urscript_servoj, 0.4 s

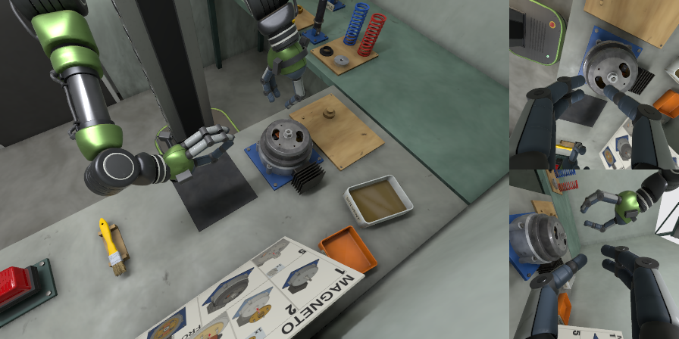R joints 11 25 42 51 -85 -110, 572 -87 204, 4 100 4, 6 -5 100, 20, tips 0 -19 145, 12 18 147, -12 19 147. L joints -21 4 98 -24 -70 -141, 531 98 200, 0 0 -100, 96 28 0, 26, tips 0 22 145, 12 -21 146, -12 -21 147. Torso joints 822. Base. Camera 884 -219 665, -40 28 -87, 54 84 1
servoj([0.1872, 0.4352, 0.7409, 0.8981, -1.4772, -1.9222]) # right
rq_move(215) # right
set_thumb([0.000, -0.019, 0.145]) # right
set_index([0.012, 0.018, 0.147]) # right
set_middle([-0.012, 0.019, 0.147]) # right
servoj([-0.3590, 0.0739, 1.7182, -0.4245, -1.2299, -2.4692]) # left
rq_move(202) # left
set_thumb([0.000, 0.022, 0.145]) # left
set_index([0.012, -0.021, 0.146]) # left
set_middle([-0.012, -0.021, 0.147]) # left
set_torso([0.822])
set_base([0.000, 0.000, 0.0000])

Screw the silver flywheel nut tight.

halt
